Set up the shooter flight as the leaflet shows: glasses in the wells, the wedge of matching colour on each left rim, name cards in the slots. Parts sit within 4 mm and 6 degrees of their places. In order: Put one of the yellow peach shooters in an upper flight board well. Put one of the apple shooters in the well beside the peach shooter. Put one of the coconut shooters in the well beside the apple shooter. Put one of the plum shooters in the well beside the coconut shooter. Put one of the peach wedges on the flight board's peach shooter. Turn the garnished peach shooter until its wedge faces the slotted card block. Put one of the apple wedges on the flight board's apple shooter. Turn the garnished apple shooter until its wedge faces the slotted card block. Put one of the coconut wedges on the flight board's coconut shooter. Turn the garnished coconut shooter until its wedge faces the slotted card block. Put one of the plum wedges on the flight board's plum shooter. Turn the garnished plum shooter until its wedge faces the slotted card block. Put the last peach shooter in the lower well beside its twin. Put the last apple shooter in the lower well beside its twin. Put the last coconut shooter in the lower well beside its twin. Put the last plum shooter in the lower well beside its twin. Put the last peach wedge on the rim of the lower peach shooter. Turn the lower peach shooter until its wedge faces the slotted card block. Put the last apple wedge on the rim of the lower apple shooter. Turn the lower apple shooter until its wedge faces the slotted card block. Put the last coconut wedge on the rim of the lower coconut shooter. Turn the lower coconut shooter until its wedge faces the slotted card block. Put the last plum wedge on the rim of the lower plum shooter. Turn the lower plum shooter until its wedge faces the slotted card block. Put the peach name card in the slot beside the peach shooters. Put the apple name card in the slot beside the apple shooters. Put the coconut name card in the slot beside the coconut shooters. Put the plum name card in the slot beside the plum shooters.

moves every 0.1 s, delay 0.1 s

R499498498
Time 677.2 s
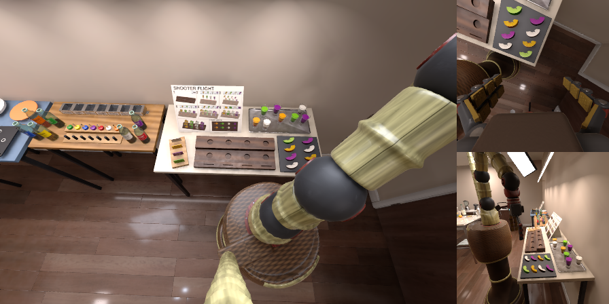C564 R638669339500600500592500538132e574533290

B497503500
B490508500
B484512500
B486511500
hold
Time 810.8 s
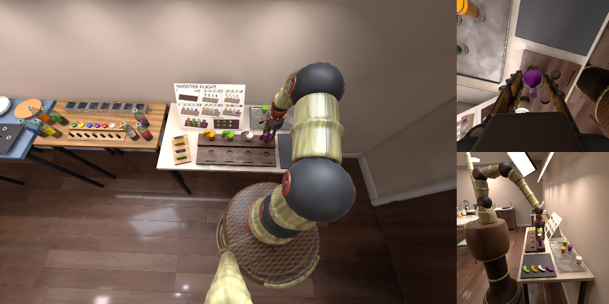C564 R560722385500600500517500402048e549570321

R499499499500519500500
R499499499501514500512
R499499499501508500500
hold
hold
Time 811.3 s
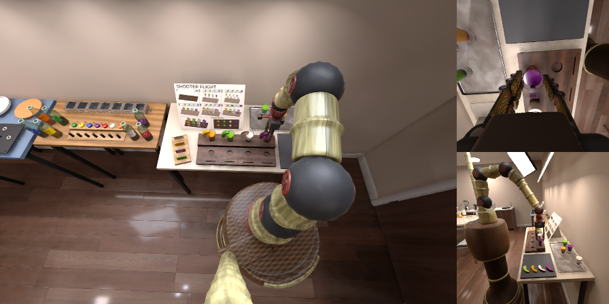C564 R560722385500600500495500400048e549570321

hold
hold
hold
hold
hold
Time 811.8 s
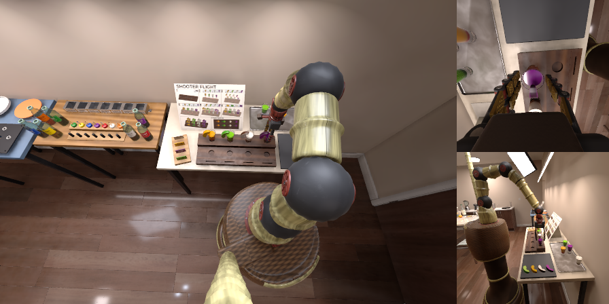C564 R560723385500600500495500400061e549570321

hold
R500483499500499500500
R501468501500495500503
R506458509500485500500
R512460517500474500500
R519469529500469499500
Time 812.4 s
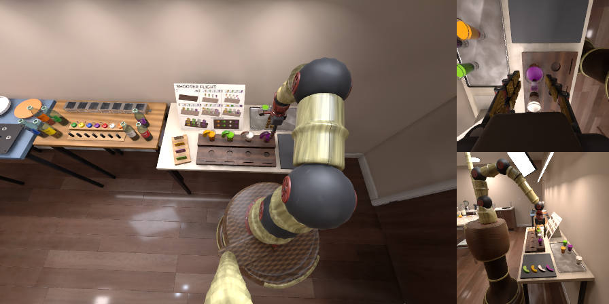C564 R562709388500600501511501401061e549563317

R523483534499467499500
R524494535499466500500
R523500534500466500500
R522503532501466499500
R522504531501466499500
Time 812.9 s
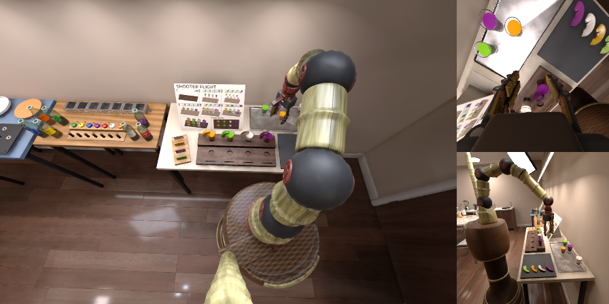C564 R574704406499600499568500427064e555569328

R522507531501467499500
R522511533501467499500
R523517534501467500500
R522520533501470500500
R516522523502479499500
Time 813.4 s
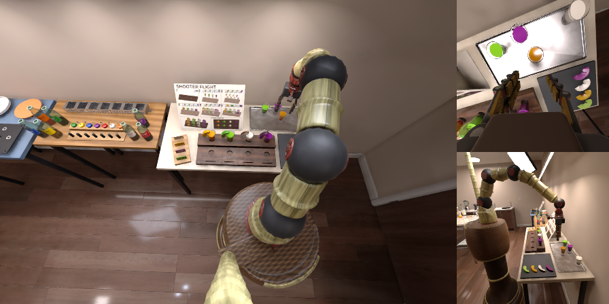C564 R586711424499600499598501481064e563585343

R509521512502487499500
R502514503
R500507499
R499502498
hold
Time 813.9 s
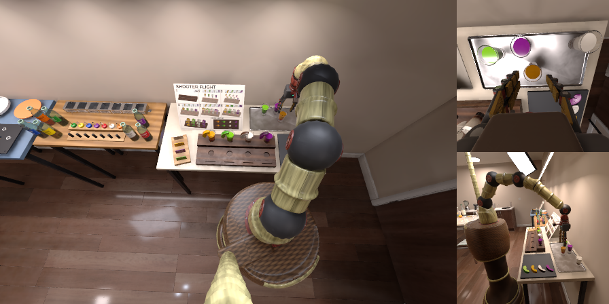C564 R590721429500600500600500498064e564592346

hold
R500507500
R500514500
R500518499
R500517500
